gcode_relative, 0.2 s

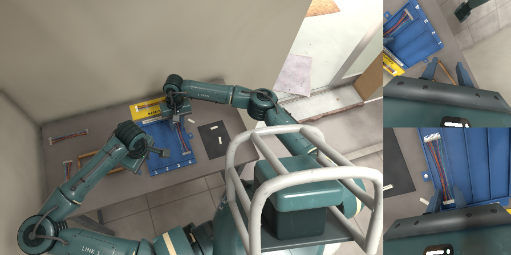R 514 21 825, -23 8 -97, 14 99 5, 30. L 369 201 959, -1 0 -100, -63 78 1, 46. Base. Camera 22 201 1812, 41 -21 -89, -44 -90 1

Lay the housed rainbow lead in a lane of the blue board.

T1 G91 G1 X0.0 Y0.0 Z17.1 A0.0 B0.0 C0.0 S31.0
